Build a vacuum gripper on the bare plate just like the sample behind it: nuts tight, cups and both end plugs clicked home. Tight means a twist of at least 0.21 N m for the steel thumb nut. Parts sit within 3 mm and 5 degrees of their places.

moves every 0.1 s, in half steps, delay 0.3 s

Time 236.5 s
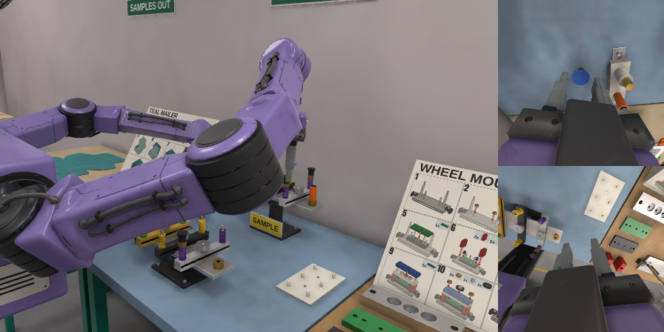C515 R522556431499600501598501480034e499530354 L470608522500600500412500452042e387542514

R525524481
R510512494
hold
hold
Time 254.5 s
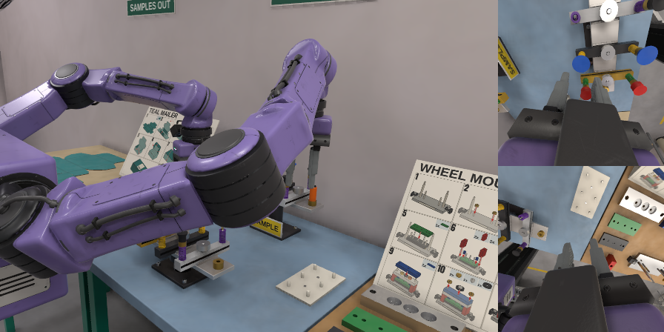C515 R523556429500600500598500480031e498529354 L471575465502600500412501452040e392518496

R387530567e499484546 L416486602
R387532569e497482553 L416492602499498503500
R387534569e498484559 L414494603
R387536569e496484566 L414498603
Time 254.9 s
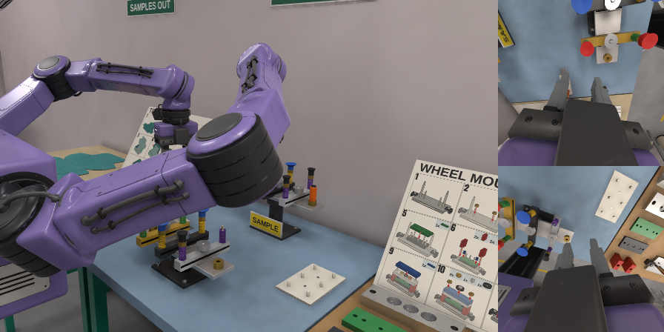C515 R502560441500600500598500480031e498526360 L456570483502600500412502452040e375516508

R389540568e494488571 L414502603
R390542565e488488578 L416504602
R390544565e484490584 L416506602501498504500
R391546567e479492588 L416508602
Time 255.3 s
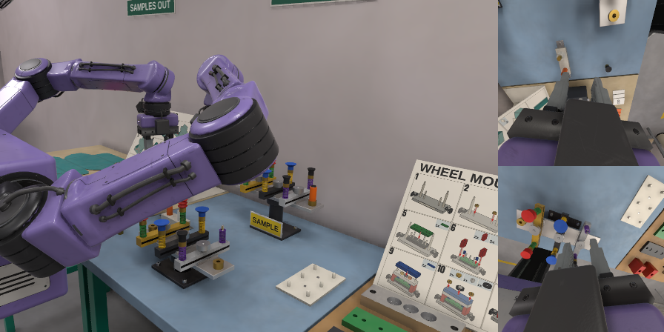C515 R482566453500600500598499480031e497522372 L441569501502600500413501451040e358519517

R391548567e476496591 L416512602
R393550566e471500594 L416516602
R392552565501500502500e465504596 L417520600
R394554564e459510596 L423524593501498502500
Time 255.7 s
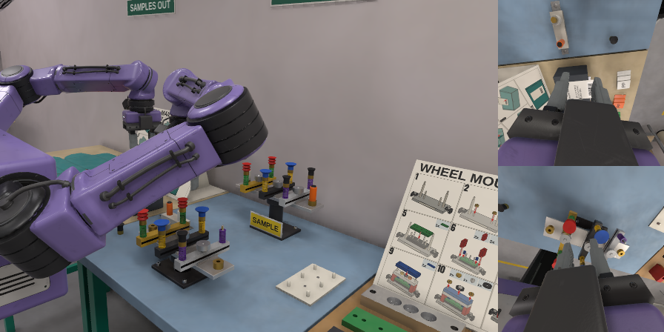C515 R463574465501600500598499480031e493521387 L426570520501600500413501450040e342524521

R396558563e452514597 L440530571
R397560565e447520594 L461532548
R400564562e442526592 L481522523
R402568561e438532587
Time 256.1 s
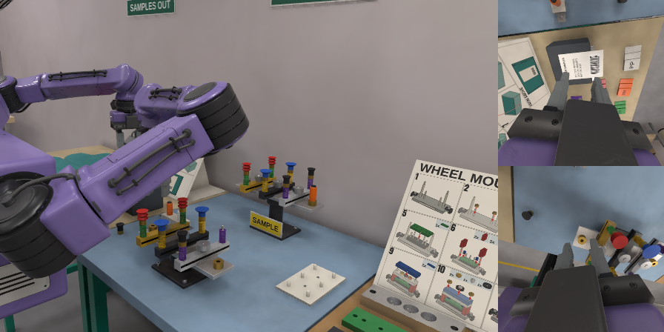C515 R446582475500600499598500479031e488521400 L414573535501600500414500450040e332530522

R408576556e439540580
R419580550e443544572
R443574536e459542553 L500500500
R466562522e475534534
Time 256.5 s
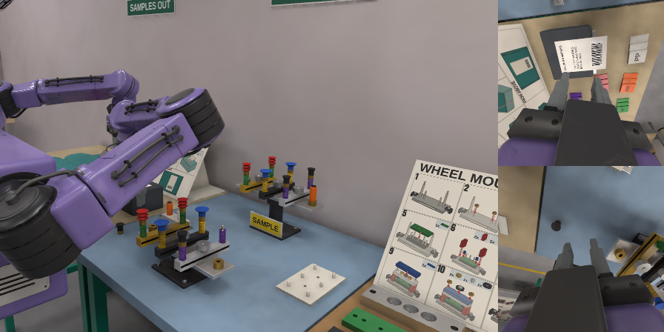C515 R426596487500600499598500480031e475527420 L410577539500600500414500450040e328534523

R487538510e491524516
hold
R500504500
hold
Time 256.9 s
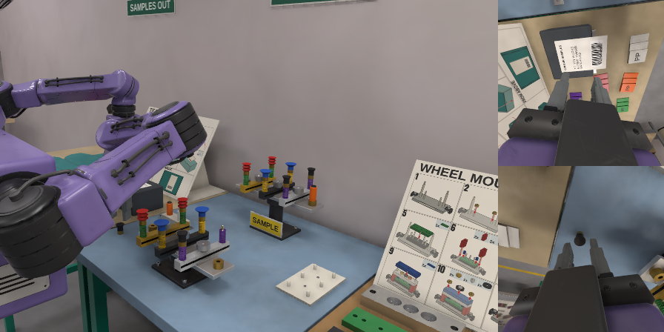C515 R418607492500600499598500479031e469533428 L410577539500600500414500450040e328534523

hold
R500518500
R501534502
R501542502
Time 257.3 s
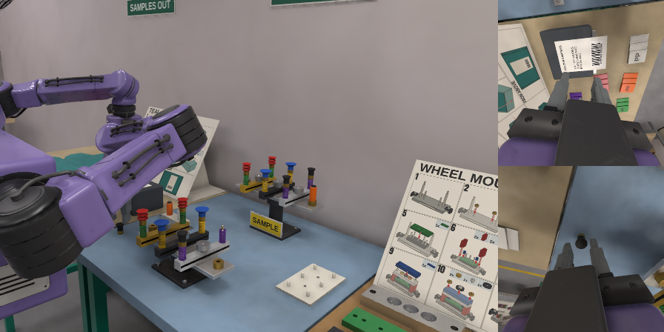C515 R418608492500600500598500480031e469534428 L410577539500600500414500450040e328534523

R501534502
R500522500
hold
hold
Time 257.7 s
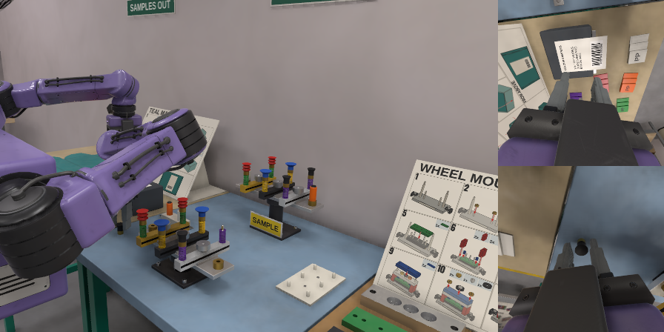C515 R418614492500600500598500480031e469536429 L410577539500600500414500450040e328534523

hold
R500500500502500499469
hold
hold
hold
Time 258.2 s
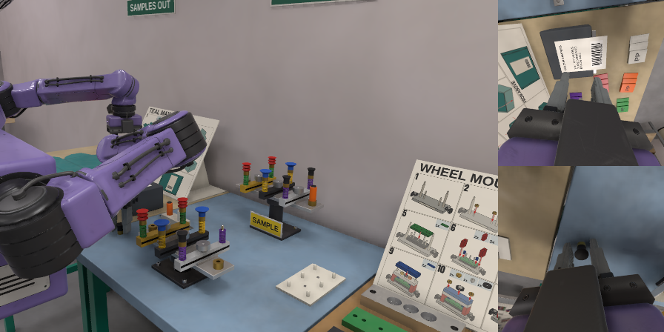C515 R418615492500600500598500480031e469537429 L410577539500600500414500450040e328534523

R502496499
R503478497
R508454493e508480488
R525428481e523466471
R546414469e536458455
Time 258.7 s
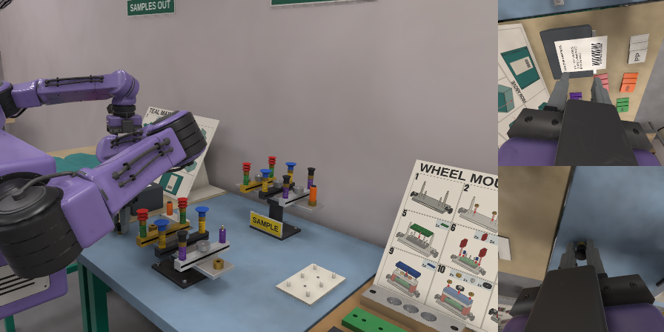C515 R418615492500600501598500480020e469536429 L410577539500600500414500450040e328534523

R563412458e547454440
R575416451497500499500e551456432
R582424446e552462425
R585430442e552468419
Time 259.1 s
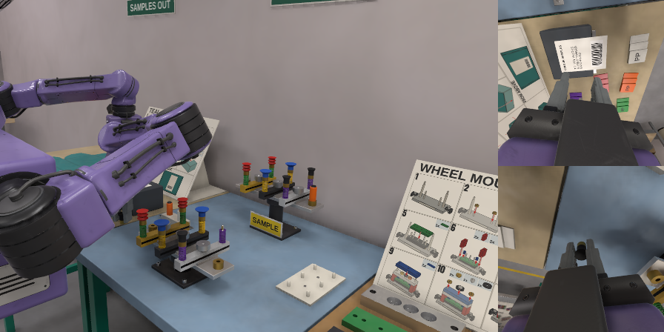C515 R423602489500600501598500480020e475529421 L410577539500600500414500450040e328534523

R588436441e550474415
R591438438e547480412
R593442437e543484409
R595448436e538490407
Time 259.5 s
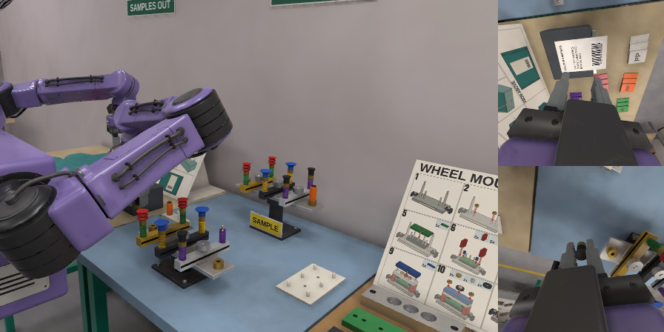C515 R438589479500600501598500480020e485523407 L410577539500600500414500450040e328534523

R597452435e535496409
R599458435e530504408
R601464434e526508410
R602472431e523514411
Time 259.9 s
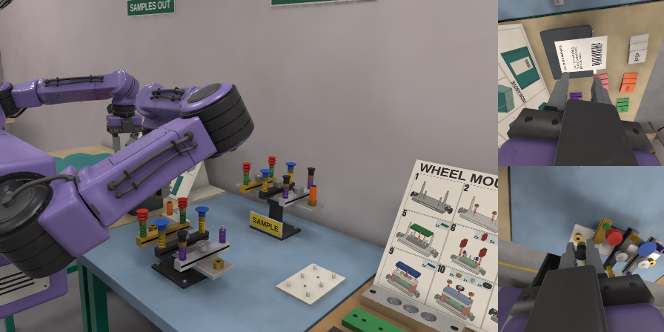C515 R455579468500600501598500480020e493521390 L410577539500600500414500450040e328534523

R602484431e522522414
R602500431e519530417
R592526439e519540428
R579550449
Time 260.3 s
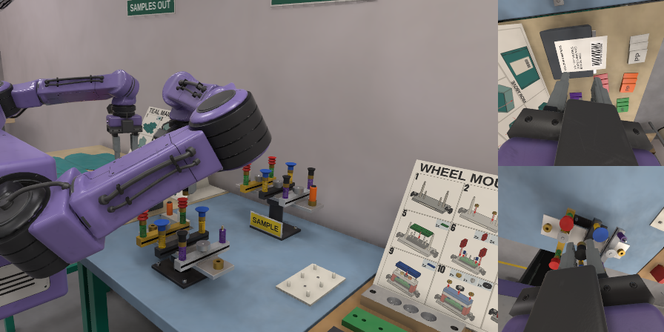C515 R473572457500600501598500480020e497523374 L410577539500600500414500450040e328534523

R551560467
R526554483
R509534494
hold
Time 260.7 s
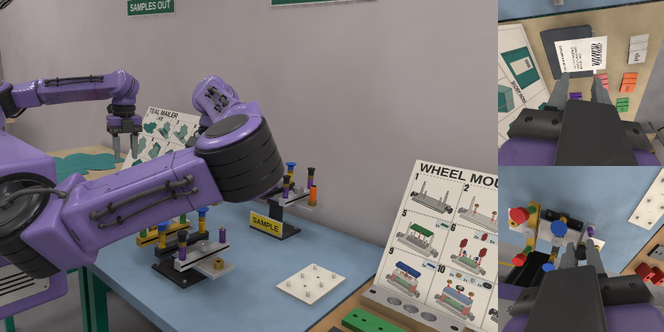C515 R488577446500600501598500480020e501531363 L410577539500600500414500450040e328534523

hold
hold
R500502500
R500506500
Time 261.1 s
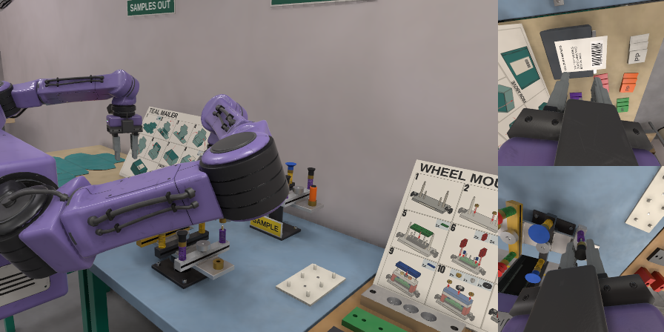C515 R490583445501600500598499480020e501533362 L410577539500600500414500450040e328534523

R500510500
R500512500
R500514500
R500514500
R500510500
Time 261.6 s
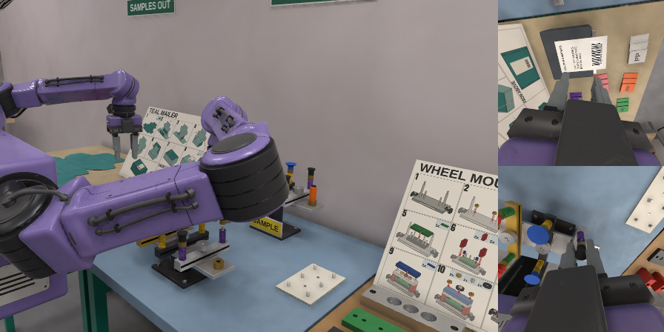C515 R490584445501600500598499480020e501533362 L410577539500600500414500450040e328534523

R500506500
hold
hold
hold
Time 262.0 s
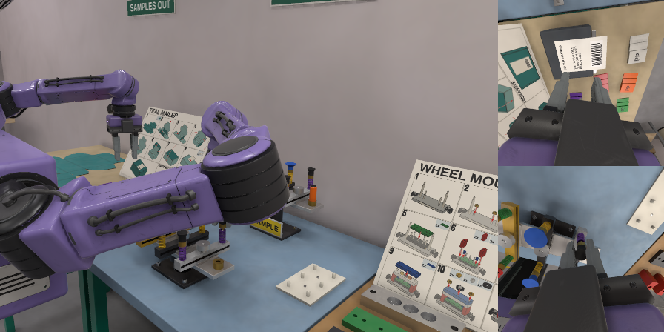C515 R490587445501600500598500479020e502534362 L410577539500600500414500450040e328534523

R500502500
R500506500
R500514500
R500520500
R500520500
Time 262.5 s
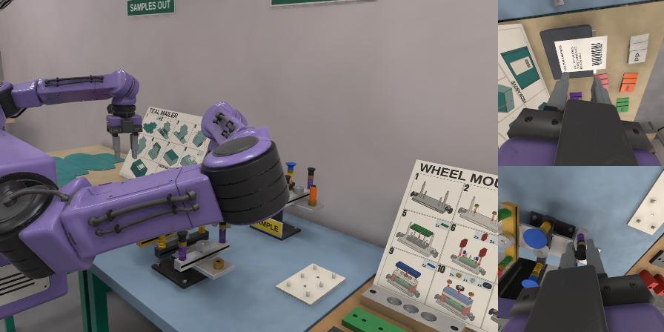C515 R490587445501600500598499480020e502534362 L410577539500600500414500450040e328534523

hold
R502506499e504510499
R502496499
R502494499
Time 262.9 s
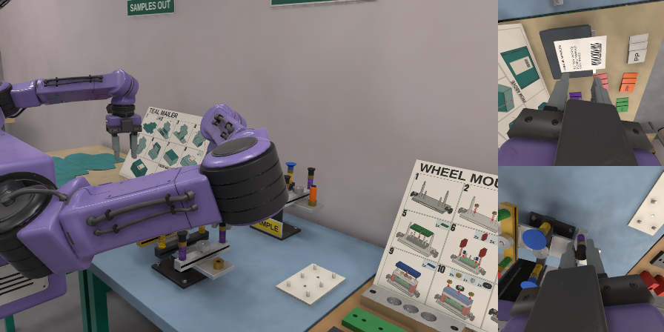C515 R490588445501600501598499480020e502534362 L409577539500600500414500450040e328534523

hold
hold
R500494500501500497510
hold
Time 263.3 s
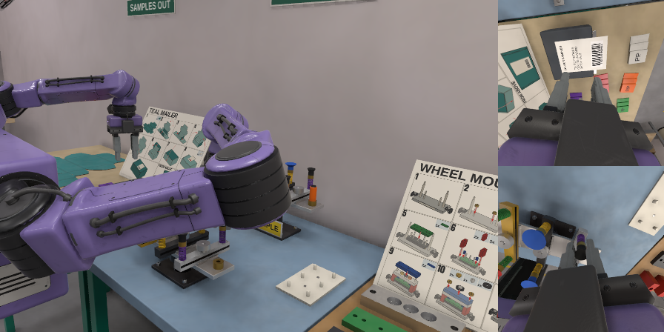C515 R490588445500600500598500480020e502535362 L410577539500600500414500450040e328534523

hold
hold
R500496500
R500478500
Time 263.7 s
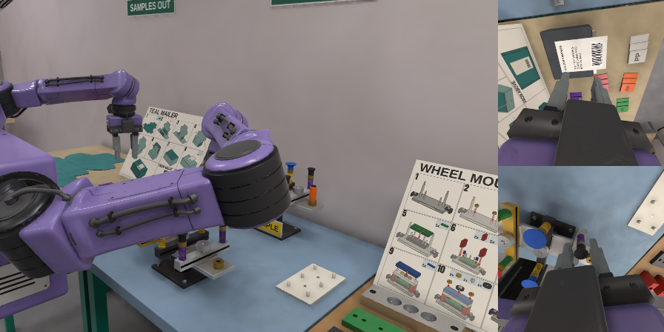C515 R490587445501600501598500480030e502535362 L410577539500600500414500450040e328533523

R497454503499500503500
R486432523
R472426548501502502500
R454444579e483456582
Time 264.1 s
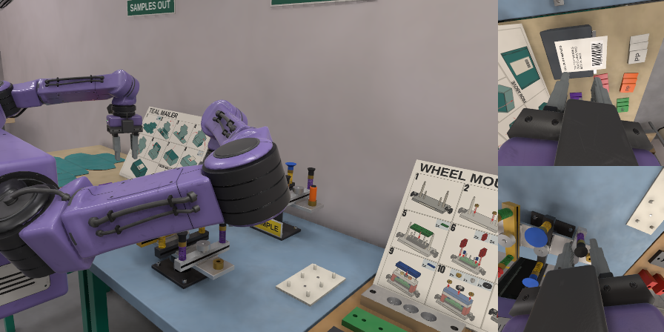C515 R490583445500600501598500480030e501533362 L410577539500600500414500450040e328533523

R442470598500502500500e481466602
R436496610500504500500e477478615
R435510612e469486618
R435520612502504499500e464496615
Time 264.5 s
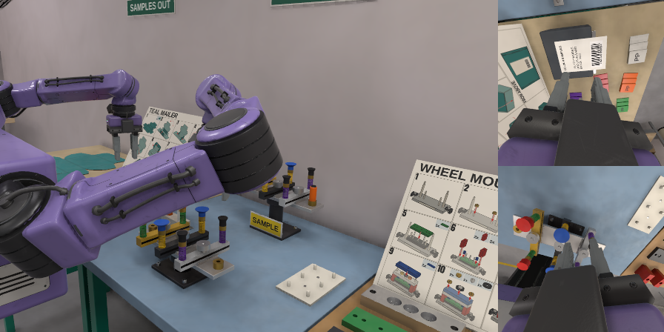C515 R483573457500600500598500479030e498525375 L410577539500600500414500450040e328533523

R434526610e459504613
R434532610502504499500e454512611
R436536610e447518610
R436542610503504501500e441526605
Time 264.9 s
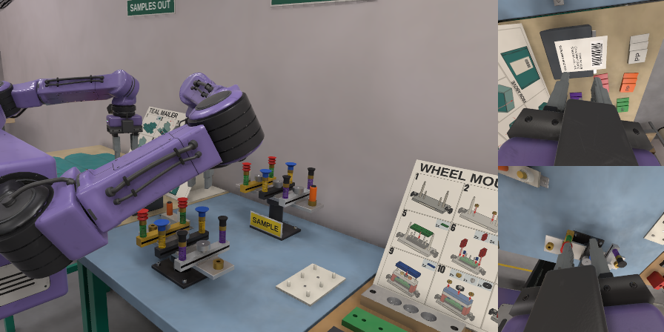C515 R471575477500600500597500476030e492523396 L410577539500600500414500450040e328534523

R437546607503504501500e433534602
R438552604e427542598
R440556604502504499500e417550594
R444562598e412558587
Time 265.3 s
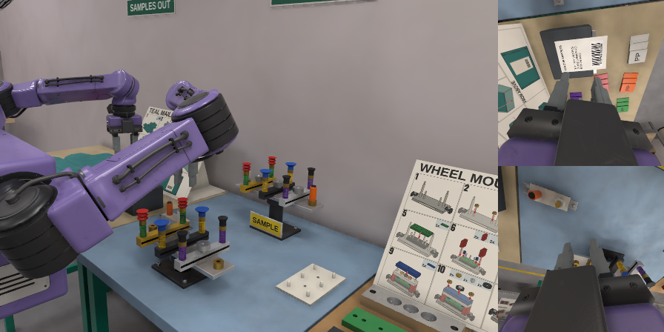C515 R460582496500600499597500474030e481527415 L410577539500600500414500450040e328534523

R451568587504504499500e415562573
R464566562
R479556539
R494536517
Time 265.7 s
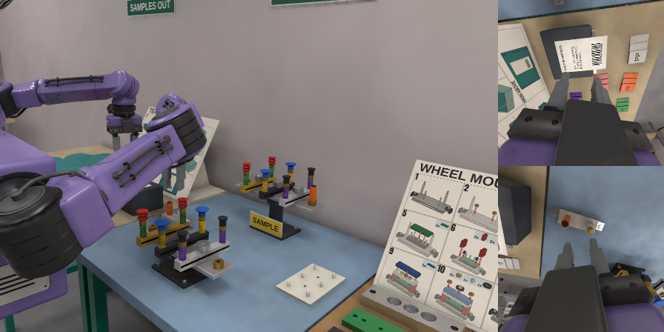C515 R449593514500600499596500472030e465537432 L410577539500600500414500450040e328534523

hold
hold
hold
hold
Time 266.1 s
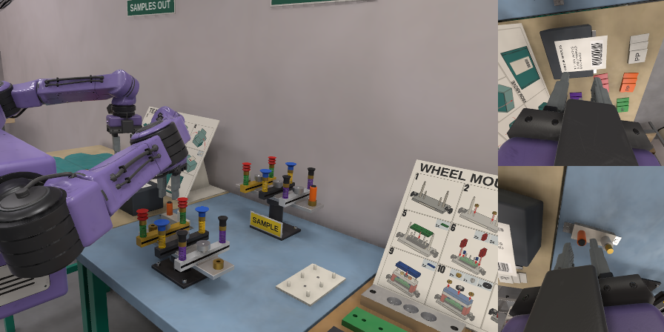C515 R446600519500600500596500472030e459543435 L410577539500600500414500450040e328534523

R500522500500502500497
R501542497
R499554498
R501544497
R499528498
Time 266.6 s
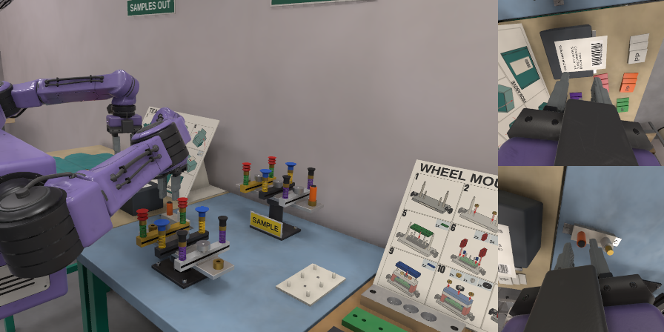C515 R446602519500600501596500471027e460544436 L410577539500600500414500450040e328534523

hold
R500502500
hold
hold
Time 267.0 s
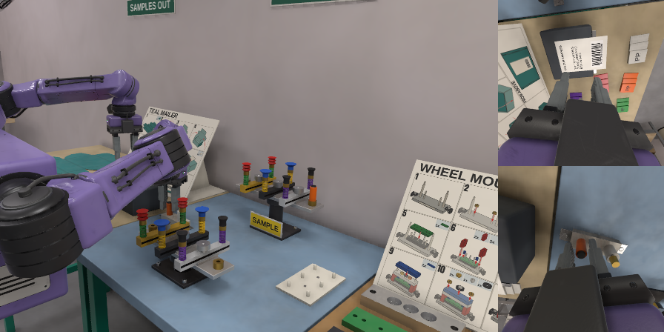C515 R447609518500600500596500471027e460546436 L410577539500600500414500450040e328534523

R500500500498500501473
hold
hold
hold
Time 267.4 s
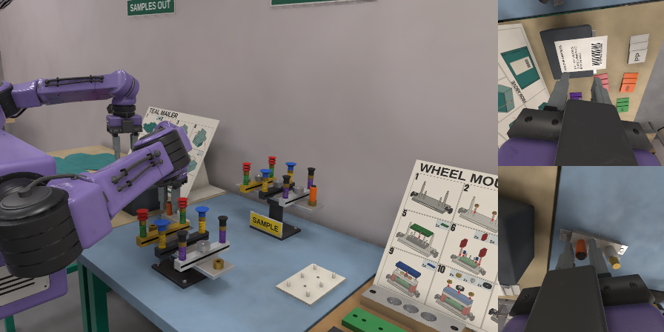C515 R447610519500600500596500471022e460546436 L410577539500600500414500450040e328534523

R500496500
R500474500
R501444497e502478495
R506410487e514460486
R511390474500502500500
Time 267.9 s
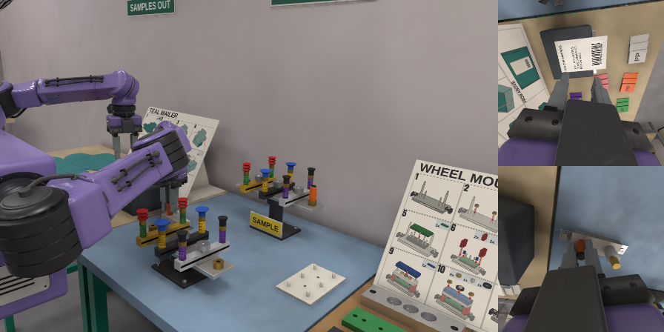C515 R447609519500600500596500471016e459546436 L410577539500600500414500450040e328534523

R522386452500504500500
R531392432500506500500
R541408413498506501500e573428424
R546422400498506501500e577438411
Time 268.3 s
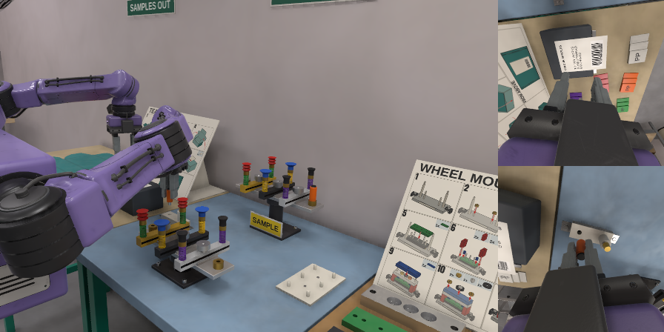C515 R448593516500600500595500470016e464536432 L410577539500600500414500450040e328534523

R551438389498506501500e577450402
R552448382496506501500e572456394
R553460380496506501500e566466390
R554470377496506500500e558476386
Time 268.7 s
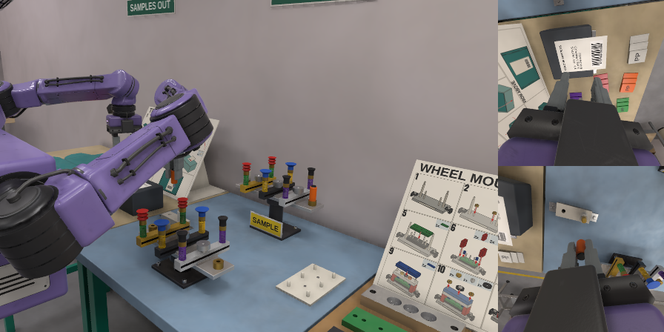C515 R455577501500600501594500467016e478524416 L410577539500600500414500450040e328534523

R556480376497506499500e554486382
R558488376497506499500e547496380
R558496376496506501500e542504378
R557504374496506501500e535514376
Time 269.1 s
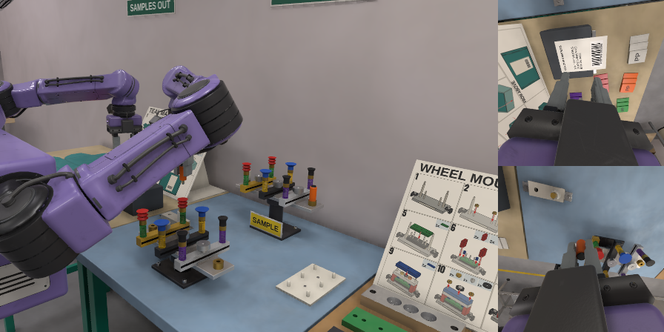C515 R465570480500600501593500463016e489519396 L410577539500600500414500450040e328534523

R555512374496506501500e528524377
R554522377498506501500e521536375
R553536380498506501500e516548379
R551548385497506499500e510558384
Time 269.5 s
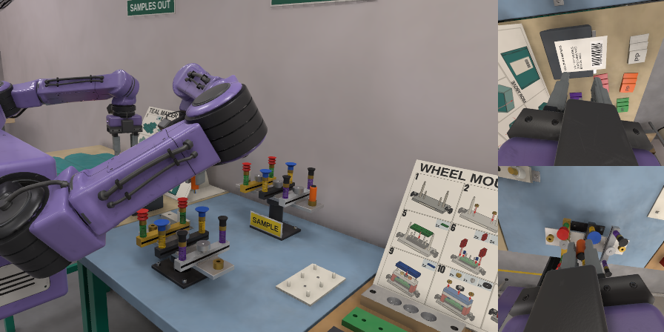C515 R474569461500600501592500460016e495520379 L410577539500600500414500450040e328534523

R547566397496506500500
R539580413
R525580443498504501500
R512568470
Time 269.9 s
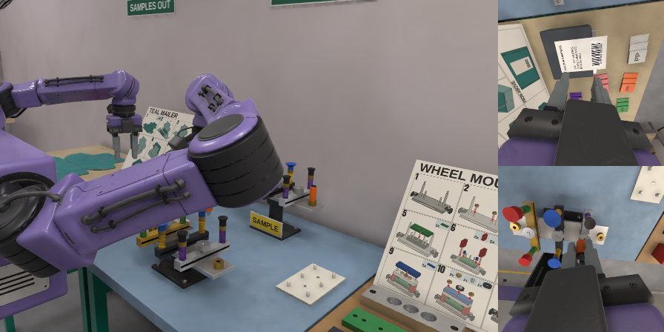C515 R485576437500600501590500456016e499531352 L410577539500600500414500450040e328534523

R502540488
R500518496
hold
hold
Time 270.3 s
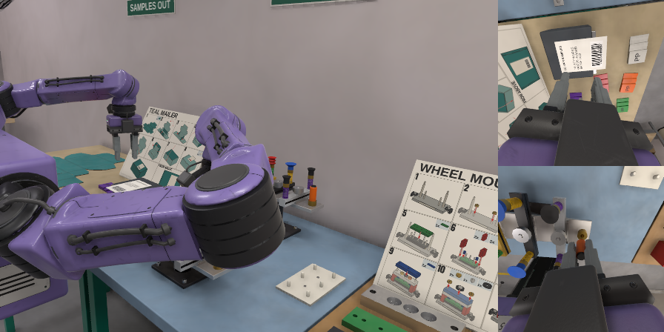C515 R489589427500600500589500454016e499539344 L410577539500600500414500450040e328534523

R500500500
hold
R501504502
R501510502
R501514502
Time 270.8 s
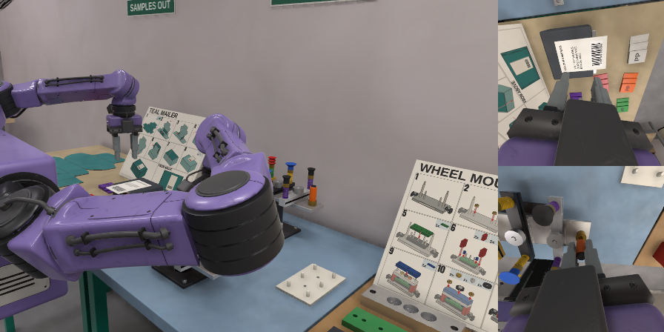C515 R489590427500600500589500454016e499539344 L410577539500600500414500450040e328534523

R500514500
R500514500
R500514500
R500512500500500500500
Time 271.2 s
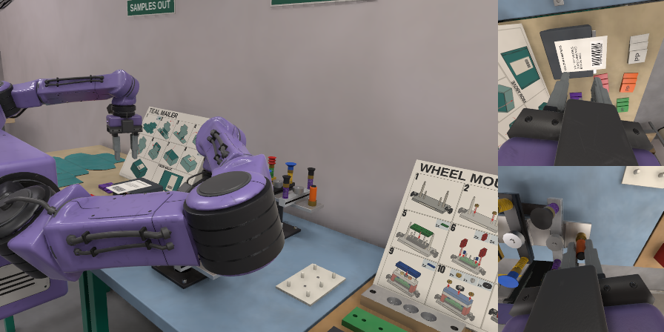C515 R490592427500600500589500454016e499540344 L410577539500600500414500450040e328534523

hold
hold
hold
hold
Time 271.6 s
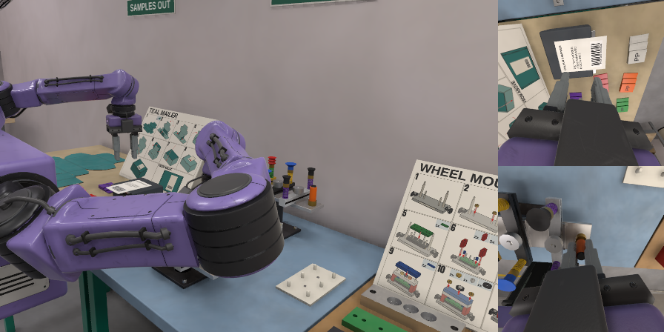C515 R489594427500600500589500455016e499540344 L410577539500600500414500450040e328534523

R501506502
R501512502
R501522502
R501528502
R501528502
hold
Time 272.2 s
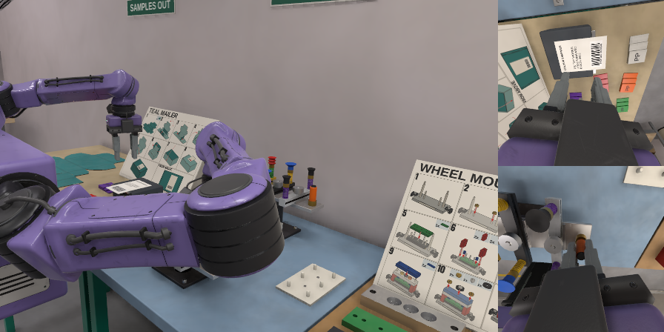C515 R489594427500600500589500455016e499540344 L410577539500600500414500450040e328534523

hold
hold
R501510502
R500500500
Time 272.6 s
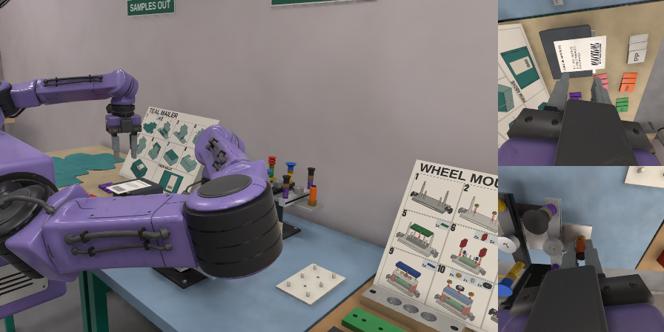C515 R489595427501600500589499455016e499541344 L409577539500600500414500450040e328534523

R500498500
hold
hold
hold
hold
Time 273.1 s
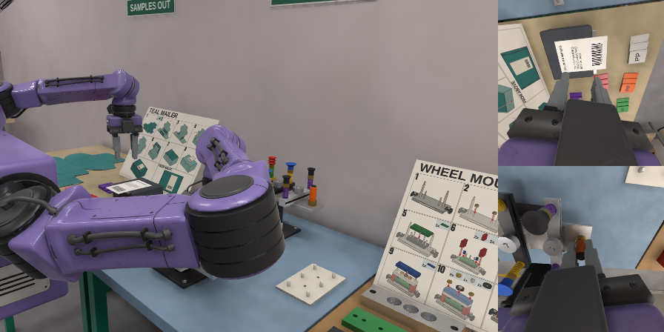C515 R489595427500600499589500455016e499541344 L410577539500600500414500450040e328534523

R501498502500500500510 L500500500500500500492
R501498502500500500509
hold
hold
R500496500 L504500499
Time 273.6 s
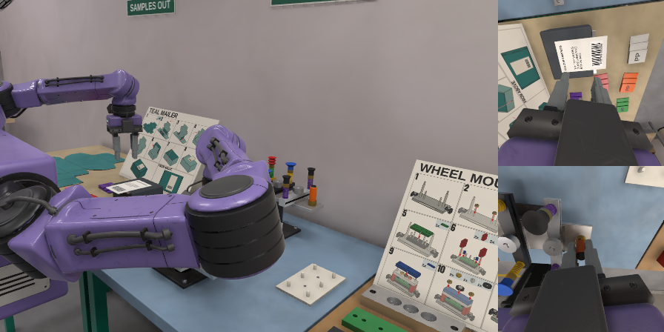C515 R490595427500600500589500455026e499540344 L410577539500600500414500450032e328534523

R499476498e499498498 L513492490
R502450495e497492497 L529484480
R512422482e490486487 L556492463500502500500
R527406465e485488474 L579510449
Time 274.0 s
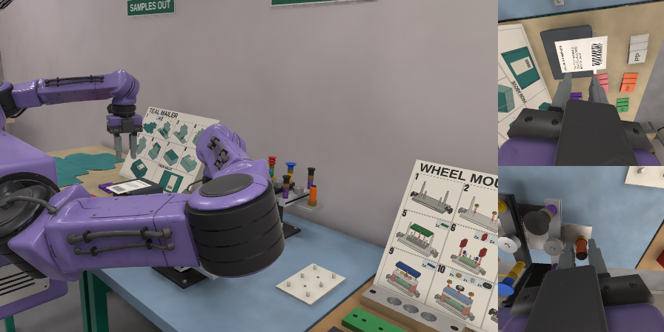C515 R490594427500600500589500455025e499540344 L411577539500600500414500450032e329533523

R546408443 L594528439
R562422424 L597538435499502498500
R571442409 L597544435
R577458400 L595548436499502498500e591506496
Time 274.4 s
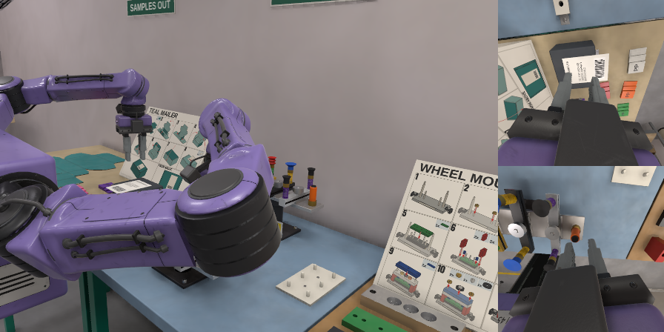C515 R494579422500600500589500454025e497539339 L423577531499600500413499450032e340529523

R580474397 L596552438e596512492
R581488396 L594554439499502498500e594516488
R578508400 L589558443e590518483
R572526406 L581560448501504497500e581524483
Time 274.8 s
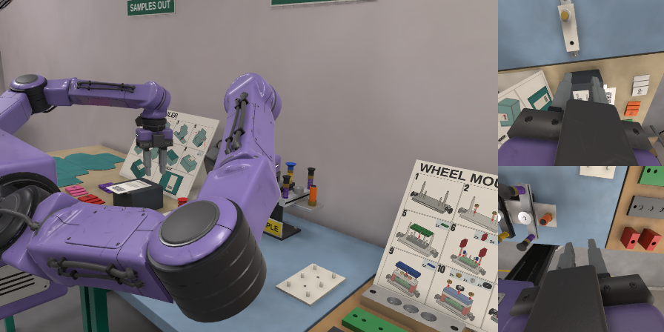C515 R507570405500600501589500454025e492546328 L440585519499600500413499451032e357529522

R551540432 L558558462
R529546460 L536548477
R511534485 L516530491
hold
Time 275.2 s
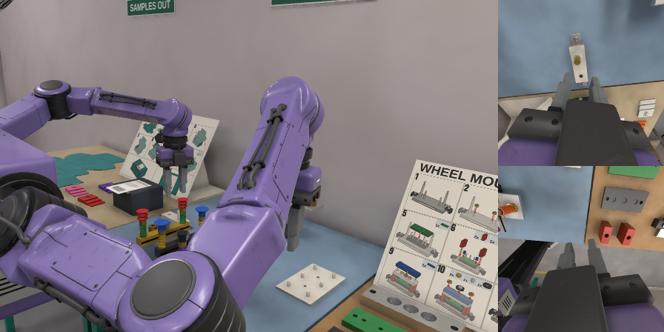C515 R520573389499600501589501455025e488556321 L455596510500600500412500453032e372533519

hold
L498500501500500500500
hold
L500504500
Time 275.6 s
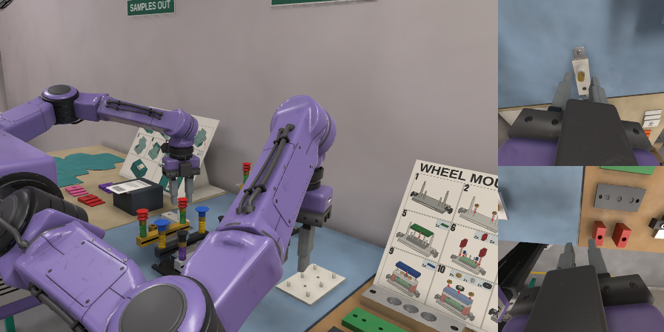C515 R521577387500600500589500455025e487558320 L457600509500600500412500453032e374534519

R500500500 L500520500
L500536500
L498546501
L498544501
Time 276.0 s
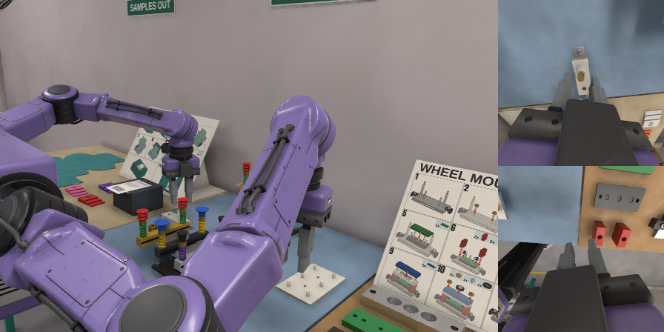C515 R521577387500600500589500454025e487558320 L457601509500600500412500453032e374535519

L500538500e502522506
L500530500e502522506
L500520500
hold
